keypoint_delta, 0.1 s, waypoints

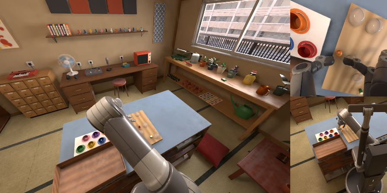R -207 788 571, 3 100 2, 72 -3 70, 23, tips 0 -24 157, 30 124 158, 0 22 160, -30 122 159. Base. Camera 854, 0 61 79, 100 0 0

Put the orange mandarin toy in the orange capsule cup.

R502534504504500504497500498t500500500i500500500m500500500r500503497 B500500500
